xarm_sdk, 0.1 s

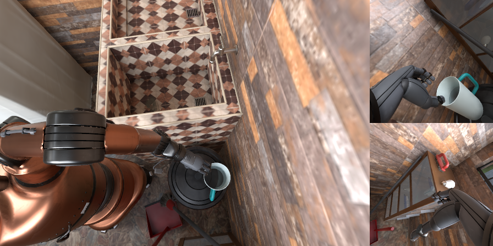R 476 94 564, 0 0 -100, 100 0 0, 81, tips 13 -10 103, 18 89 104, 3 90 105, -11 90 102. L 467 450 258, 33 4 -94, -90 -27 -33, 41, tips 12 -13 104, 18 -66 105, 3 -66 105, -10 -67 102. Camera 500 389 987, -26 23 -94, 78 62 -6
right.set_servo_cartesian([476.2, 94.4, 563.9, -180.0, 0.0, 90.0])
right.set_gripper_position(850)
right.move_thumb(12.5, -10.3, 103.3)
right.move_index(17.8, 89.0, 104.3)
right.move_middle(3.3, 89.6, 105.3)
right.move_ring(-10.6, 89.9, 102.2)
left.set_servo_cartesian([467.1, 450.3, 257.7, -160.7, -3.3, -74.5])
left.set_gripper_position(431)
left.move_thumb(12.1, -12.5, 104.2)
left.move_index(17.9, -65.9, 105.1)
left.move_middle(3.1, -66.2, 105.2)
left.move_ring(-10.5, -66.7, 102.1)

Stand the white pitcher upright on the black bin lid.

finish()
